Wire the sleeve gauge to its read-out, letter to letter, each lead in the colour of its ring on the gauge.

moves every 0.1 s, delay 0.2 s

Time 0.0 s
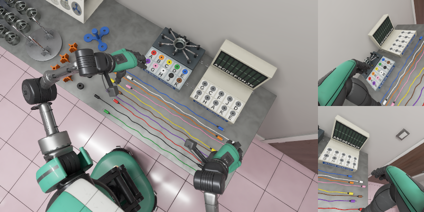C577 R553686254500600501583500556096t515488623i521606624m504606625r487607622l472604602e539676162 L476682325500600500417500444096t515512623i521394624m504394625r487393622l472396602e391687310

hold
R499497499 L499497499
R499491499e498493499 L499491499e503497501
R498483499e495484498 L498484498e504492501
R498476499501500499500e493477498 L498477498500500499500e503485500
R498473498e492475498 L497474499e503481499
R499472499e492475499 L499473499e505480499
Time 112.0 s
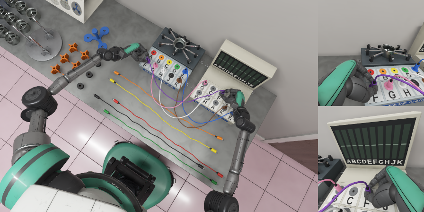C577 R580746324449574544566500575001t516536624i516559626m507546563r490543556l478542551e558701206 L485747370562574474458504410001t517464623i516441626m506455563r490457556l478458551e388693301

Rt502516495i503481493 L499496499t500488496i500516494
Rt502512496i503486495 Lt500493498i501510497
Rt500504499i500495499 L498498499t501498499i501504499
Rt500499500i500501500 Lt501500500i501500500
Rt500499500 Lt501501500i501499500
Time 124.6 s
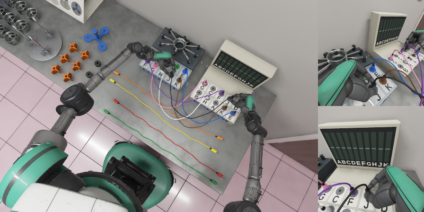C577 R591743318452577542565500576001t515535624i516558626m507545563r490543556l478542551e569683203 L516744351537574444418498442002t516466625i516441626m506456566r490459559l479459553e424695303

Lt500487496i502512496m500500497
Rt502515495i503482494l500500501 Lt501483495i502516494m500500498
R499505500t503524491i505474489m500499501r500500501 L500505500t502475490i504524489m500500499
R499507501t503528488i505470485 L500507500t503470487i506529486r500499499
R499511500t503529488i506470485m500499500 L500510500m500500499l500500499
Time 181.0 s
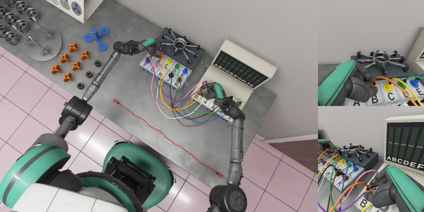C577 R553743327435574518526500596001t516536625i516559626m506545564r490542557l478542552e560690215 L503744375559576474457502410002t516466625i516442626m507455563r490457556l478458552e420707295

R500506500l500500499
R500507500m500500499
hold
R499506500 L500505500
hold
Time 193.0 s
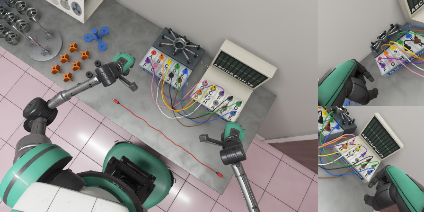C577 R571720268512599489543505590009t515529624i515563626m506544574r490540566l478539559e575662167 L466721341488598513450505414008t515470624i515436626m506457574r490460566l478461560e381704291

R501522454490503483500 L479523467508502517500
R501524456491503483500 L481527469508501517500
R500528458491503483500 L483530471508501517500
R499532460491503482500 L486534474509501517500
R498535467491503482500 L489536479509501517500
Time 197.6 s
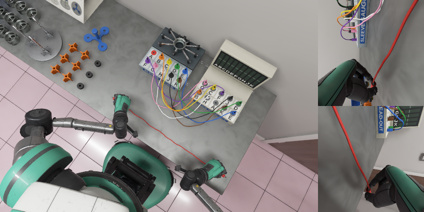C577 R573748232558572462553502585001t515535625i516559626m506544564r491541557l478542551e574671164 L450749318442571540444501417002t515466624i516442626m506456564r490459557l479460552e378709285

R503453532508498519500t501512496i501488496m500501500r500501499 L515452527490499483500t501489497i502512496e500484515
R503457537508498518500t501508497i501492497 L517455531490499483500t501492498i501508498
R503462542508497518500t500507498i500494498m500500501r500500501l500500501 L520461534490498483500t501494498i501506498m500500501r500500501l500500501
R503466545509497518500m500499502e505488515 L522464537490498482500m500501502
R503471548509497519500t501507498i501493498m500499502r500499502l501499502 L525470540490499482500r500501502l501501502
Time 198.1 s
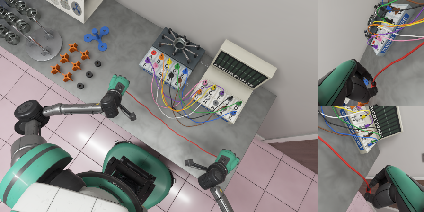C577 R573725248533591476547506588002t515535624i516559626m506545563r490543556l478542551e573663158 L458725330466591524447503415002t515466624i516442626m506455563r490457557l478459551e380702291

R503476550509497519500t501508498i501491498 L526474542491499483500t501493498i501508498m500500502
R503482552509497519500t501509497i501490497l501500500 L527481543491499483500t501492498i501509497
R504487553509498518500t501511497i502489496m500501499r500501499 L528487545491498482500t501490498i502510497m500499499r500499499l500499499
R504494554508498518500t501512497i502488496m500501498r500501498l500501499 L528495546491498482500t501489497i502511496r500499498
R503502554508497518500t501513496i502487496l500501499 L528502547491498482500t501488496i502512496m500500498
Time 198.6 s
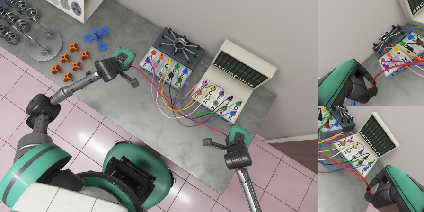C577 R573713271505599489541508591002t515535624i516559626m506544565r490542558l479541553e576660169 L470713348492599508450503414002t515466624i516442626m506456566r490458559l479460553e390702296

R503511553509497518500t502513496e499508539 L528512546491498483500t501487496m500500498r500499498l500500499
R503519551509498518500m500500499r500501499l500500499e496514539 L527521543491499483500t501488496
R504530546508498518500e494520539 L523532538491499483500
R503540539508498518500 L519541532491498482500
R503547528509498518500 L513549523491497483500
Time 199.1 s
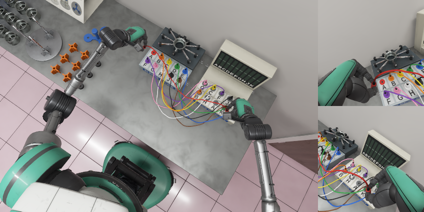C577 R574714299473596503534506594002t515535624i516559626m506545563r490543557l478542551e576663189 L486715371523597490453502412002t515466624i516442626m506455563r490457556l478459551e406701300

R503547518509498518500 L507547516491497483500
R503544508508498518500 L502542508491498483500
R501537502508497517500 L499535503492498484500
R500522499505498511500 L498521501495499490500
Rt501513496i502486495 L499509500498499496500
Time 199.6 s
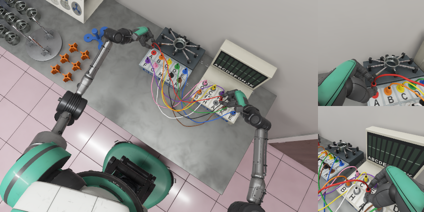C577 R574735314441579515527502596002t515535624i516559626m506545563r490543556l478542551e568684206 L493736382554580475457501410002t515465624i516442626m506455563r490457556l478459551e417704298

Rt501511497i502488496 L500500500
Rt500507498i501491497 Lt501492498i501509497
Rt500506498i501492498m500499502r500499501l501499501 Lt501495499i501506499m500500501r500501501
Rr500499502l501499502 Lt501494498i501506498m500501502r500501502l501500501
Rm500499503 Lm500501503l501501502
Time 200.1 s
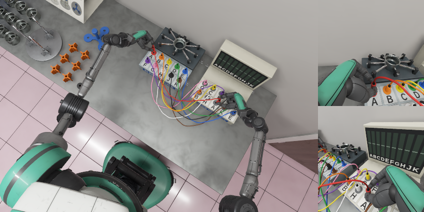C577 R574739313436575516526501597002t515535625i516559626m506545563r490543556l478542551e567686206 L493740382560576473458501409002t515466624i516442626m506455563r490457556l478459551e417705298

Rr500499502l500500502 Lr500501502
hold
R500502500501500500500 L500502499
R499506501502501500500 L501506499499501500500
R498509501 L502509499
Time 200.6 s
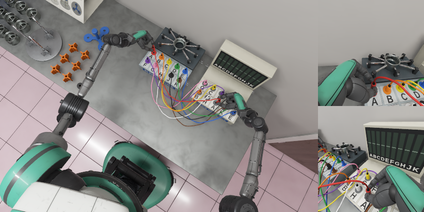C577 R574739313436575516526501597002t515534625i516558626m506544566r490542559l478541554e567686206 L493740382559576473458501409002t515466624i516441626m506456566r490459559l479460553e417705298

R499508500501500500500 L501508499
R500507500 L500506500
R500506499 L499506500
R500506499t501509498i501491497 L500505500
R501506499t501510498i502490497r499501499l500500499 L500505500
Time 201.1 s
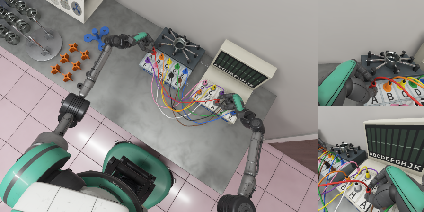C577 R573742314436575518527499596002t515534625i516558626m506544566r490541559l478541554e566688207 L493744382559575472457500410002t515466624i516441626m506456566r490459559l479460553e418705298

R501505500t501511497i502489496m500501499r499501498 L500504500
Rt501513496i502488496m500501498l500501498 L500504500500500501500t501493498i501507498
R500504500t501514496i502487496r500501498 Lt501491498i501509498
Ri502486495m500500498 L501503500i501510497m500499499r500499499l500499499
Lt501489497i502511496m500499498r500499498
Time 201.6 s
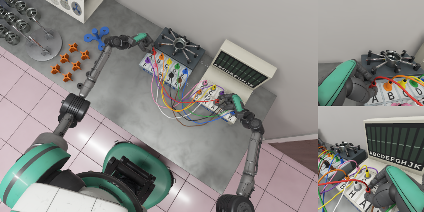C577 R573743314436575519527499596002t516534625i516558626m506545565r490542557l478541552e565689207 L493745382559576472457500410002t516466624i516441626m506456566r490459559l479460553e419705298

Rl500500499 Li502512496l500499498
Rt501521493i503480492l501500500 Lt501487496i502512496m500500498r500499498
Rt502529488i505473487 Lt500488496
R500505499i505472487
R500506499t502529487
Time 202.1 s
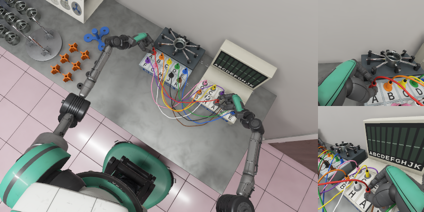C577 R573743314436575519527499596001t516535625i516558626m506545563r490543556l478542551e565689207 L493745382559576472457500410002t516465624i516442626m506455564r490457557l478459551e419705298

R500506499
hold
R500505500
hold
hold
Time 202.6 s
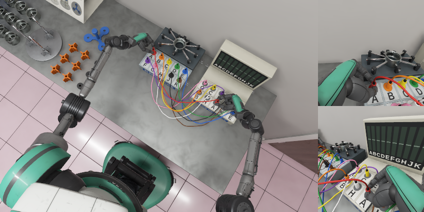C577 R573744313436575519527499596000t516536624i517558626m506545563r490543556l479542551e565689207 L493745382559576472457500410002t516465624i516442626m507455563r490457556l478459551e419705298

R500506500t502529487i504470485r500500499l500500499 L501504500t501481493i503520492
R499508500 L501506500t502473488i505528487
R499511499 L501510499t503472488
R500515498 L500514499
R500518498 L500517499t502473488
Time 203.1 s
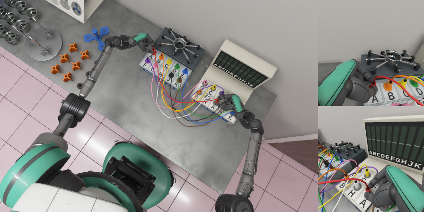C577 R573744314436575519527498596000t516536624i517558626m506545563r490543556l478542551e565689207 L493745382559576472457501410001t516464624i516442626m507455563r490457556l478459551e419705298

R500520498 L500519499i505529486
R500517499
L500514499
hold
hold
R500507499t501525490i504473488 L500506499t500478491i504526489
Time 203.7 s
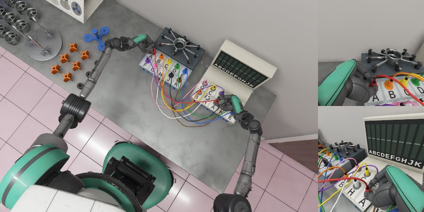C577 R573746313437575520527497596000t517537624i517558626m506545563r490543556l478542550e564690208 L493747382560575473457502410000t517464624i517442626m507455563r490457556l478459551e420704298

R500500499t500523491i503475489 L500499499t499480492i503523490
R500498499t500520492i503477490 L500497499t499482493i503522491
R501498498t501520493i504479492 L499497499t500484494i503520492
R501498498t501519493i503480492 L500497499t499487496i501517494m500500499
Rt501518493i501480492 Lt500492498i501511497
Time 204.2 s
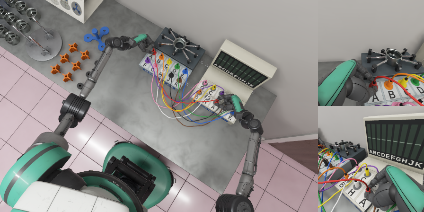C577 R573745313437575518527499596001t516536625i517558626m506545563r490543556l478542550e565690207 L493747382559576472457500410001t516464624i518441626m506455563r490457556l478459551e418706297

R500498499t501513495i500485494m500500502r500499502l500499501 L499498500t501497499i502504499m500499500
Rt501502499i500497498m500499507r500498506l501499503e500496501 Lt502500500i502500500m500500501
Rt501495500i499504499m500499506r500497507l501498508 Lt501501500i501499500
Rt501494500i499505499m500499509r500499507l501498505 Lt500501500i500498500
Rt501494500i499504499m500500507r500500505l500499504 Lt500502499i500498499
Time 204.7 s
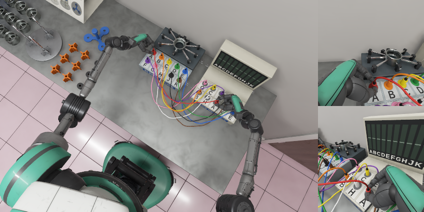C577 R573745313436575518527499596002t514535624i516560626m506544567r490541559l478541553e565689207 L493746382559576472457500410003t515466624i517440627m507455563r490457556l478459551e419705297

Rt500496500i499503500r500501504l500500502 Lt500504499i499495499m500500502r500501501l500501501
Rt500497500i500501500m500501503r500500503l500500502 Lt500503500i499497499m500501505r500500503l501502503
R500501500500500500500 Li498498500m500502507r500501504l501502505
Rt499499500i500499500l500500501 Li499501500m500501507r500503505l500501503
Rt500501500r500500501 Li499501500m500500502r500503504l500500502
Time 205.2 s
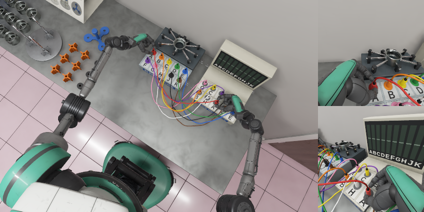C577 R573745313436575518527499596011t516528624i515564625m506544576r490540566l479539559e565688207 L493746382559576472457500410009t515470624i517435626m507456567r490458558l478460553e419705297

Rt500502500 Lm500500502r500502504l500500502
R500500500t500502500m499500500 Lm500500502r500500502
Rm499500499 Lr500500502
Rr500500499 Lm500500502r500500502l500500502
Rm500500499
R501498499t500497500i500504500m500500499 L499498500t500503500i500498499r500499501
R504488497t499493500i499507500 L495487501t500507500i500494499l501500501
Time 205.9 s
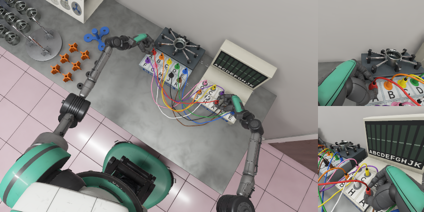C577 R573745313437575518527499596009t516530624i515563625m506544575r490540567l478539559e565688207 L493746381559576472457500410008t515470624i516436626m507457573r490461565l478461558e419705297

R507474494t499492500m500500499 L490475501
R508461487t500495500i500504500 L483463499t500504500
R506455480t500499500i500501500 L478457496
R503454474 L474454493
R500456471t500501500e514478464 L473456490e471499500
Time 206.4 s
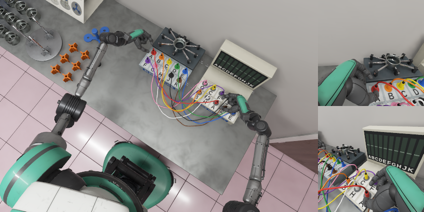C577 R576734309437575518527499596019t515522624i515570625m506544574r490540567l478539559e569685202 L488735382559576472457500410017t515476624i516430625m507457574r490460566l479461559e414705297

R498460471e511479465 L475459489
R497463474e507482470 L478462489
R497468481e504487479 L484468491
R498473488e502490486 L490474494
R499486495e501495494 L496486498
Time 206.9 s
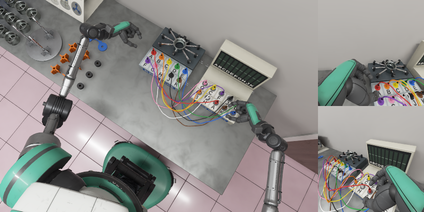C577 R576713296437575519527499596019t515523624i515570625m506544574r490540567l478539559e575674184 L476714377559576472457500409018t515476624i516430625m507457574r490460566l479461559e401705297

R500494499 L499494500
hold
hold
hold
L500499500
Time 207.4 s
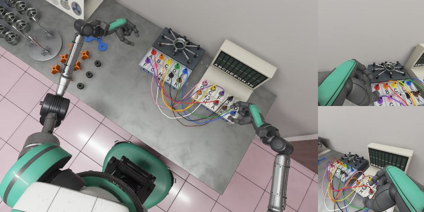C577 R575707294436575518527499596018t515523624i515570625m506544574r490540567l478539559e576672180 L474709376559576472457500410018t515476624i516430625m507457574r490460566l479461559e398704298

hold
hold
hold
hold
hold
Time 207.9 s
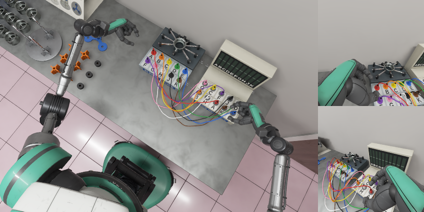C577 R575707294436575518527499596018t515523624i515570625m506544574r490540567l478539559e576672180 L474709376559576472457500410018t515476624i516430625m507457574r490460566l479461559e399704298

hold
hold
hold
hold
hold
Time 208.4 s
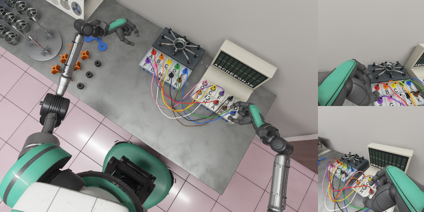C577 R575707294436575518527499596018t515523624i515570625m506544574r490540567l478539559e576672180 L474709376559576472457500410018t515476624i516430625m507457574r490460566l479461559e399704298

done
